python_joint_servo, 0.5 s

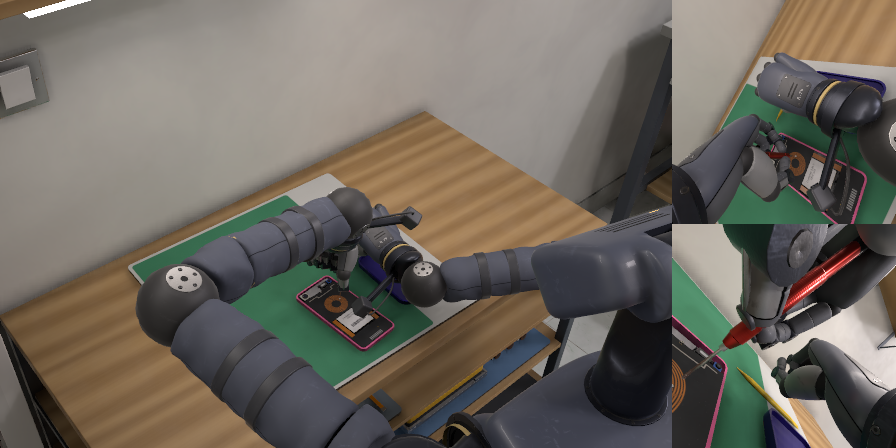R joints 68 18 -91 89 -20 -64 82, 688 13 835, 77 -5 -64, 62 31 72, 0, tips 35 65 102, 21 42 64, 5 40 64, -10 38 59, -22 38 55. L joints 103 31 -106 100 75 -67 60, 558 87 850, -18 8 -98, -96 21 19, 0, tips 18 -36 107, 19 -57 108, 6 -45 63, -11 -43 56, -22 -42 51. Torso joints 559. Base. Camera -283 470 1796, 69 -31 -66, -39 -92 2
right.servo_j([1.185, 0.320, -1.589, 1.553, -0.357, -1.109, 1.427])
right.gripper.move(0.000)
right.move_thumb(0.035, 0.065, 0.102)
right.move_index(0.021, 0.042, 0.064)
right.move_middle(0.005, 0.040, 0.064)
right.move_ring(-0.010, 0.038, 0.059)
right.move_little(-0.022, 0.038, 0.055)
left.servo_j([1.791, 0.544, -1.850, 1.748, 1.309, -1.164, 1.053])
left.gripper.move(0.000)
left.move_thumb(0.018, -0.036, 0.107)
left.move_index(0.019, -0.057, 0.108)
left.move_middle(0.006, -0.045, 0.063)
left.move_ring(-0.011, -0.043, 0.056)
left.move_little(-0.022, -0.042, 0.051)
torso.move(0.559)
base.move(0.000, 0.000, 0.000)

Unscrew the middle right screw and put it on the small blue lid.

right.move_thumb(0.034, 0.065, 0.102)
right.move_index(0.021, 0.042, 0.065)
right.move_little(-0.022, 0.037, 0.055)
left.servo_j([1.683, 0.599, -1.722, 1.589, 1.716, -1.031, -0.222])
left.move_thumb(0.018, -0.044, 0.103)
left.move_index(0.020, -0.051, 0.105)
left.move_ring(-0.011, -0.043, 0.055)
left.move_little(-0.021, -0.042, 0.051)
